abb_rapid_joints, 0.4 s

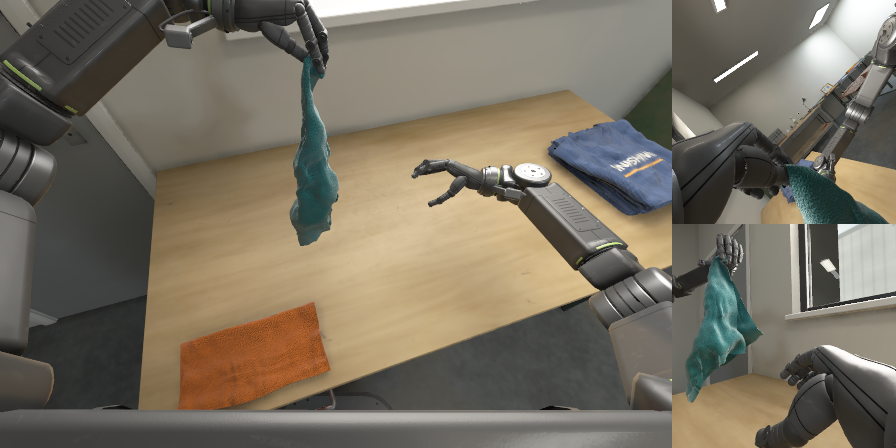R joints 41 44 -45 63 143 -65 -52, 557 -199 982, -20 82 -54, 73 49 47, 60, tips 13 3 105, 18 75 105, 3 75 105, -10 76 102, -23 75 92. L joints 88 36 -69 79 142 -64 -57, 536 26 1257, -5 -57 -82, 8 81 -58, 0, tips 10 -38 105, 18 -42 105, 3 -41 107, -11 -38 102, -24 -40 92. Torso joints 789. Base. Head 0 54. Camera 128 -1 1449, 58 0 -82, 0 -100 0
T_ROB_R: MoveAbsJ [41.2,44.1,-44.9,63.1,142.9,-64.8,-51.7], vmax, fine, tool0;
T_ROB_R: g_MoveTo 59.5;
T_ROB_R: Set_thumb [12.6,3.3,104.6];
T_ROB_R: Set_index [17.7,75.4,105.5];
T_ROB_R: Set_middle [3.4,75.3,105.4];
T_ROB_R: Set_ring [-10.4,76.2,101.8];
T_ROB_R: Set_little [-22.8,75.2,91.6];
T_ROB_L: MoveAbsJ [88.4,35.6,-68.8,78.6,142.4,-64.4,-57.3], vmax, fine, tool0;
T_ROB_L: g_MoveTo 0.0;
T_ROB_L: Set_thumb [10.2,-38.0,104.7];
T_ROB_L: Set_index [18.4,-41.9,105.4];
T_ROB_L: Set_middle [3.4,-41.4,106.5];
T_ROB_L: Set_ring [-10.7,-38.2,102.2];
T_ROB_L: Set_little [-23.5,-39.5,91.7];
Set_torso [788.9];
Set_base [0.0,0.0,0.0];
Set_head [0.1,54.4];

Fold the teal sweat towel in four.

T_ROB_R: MoveAbsJ [41.2,44.1,-45.0,63.1,142.8,-64.7,-51.6], vmax, fine, tool0;
T_ROB_R: g_MoveTo 59.3;
T_ROB_R: Set_thumb [12.7,3.4,104.6];
T_ROB_R: Set_index [17.7,75.6,105.4];
T_ROB_R: Set_middle [3.4,75.5,105.4];
T_ROB_R: Set_ring [-10.4,76.4,101.8];
T_ROB_R: Set_little [-22.9,77.0,90.6];
T_ROB_L: MoveAbsJ [88.3,35.2,-68.5,77.8,142.9,-65.6,-58.0], vmax, fine, tool0;
T_ROB_L: Set_thumb [17.9,-76.3,82.1];
T_ROB_L: Set_index [14.9,-19.9,93.8];
T_ROB_L: Set_middle [4.8,-28.6,99.2];
T_ROB_L: Set_ring [-10.6,-38.5,102.4];
T_ROB_L: Set_little [-23.6,-39.4,91.7];
Set_base [-0.1,0.1,0.0];
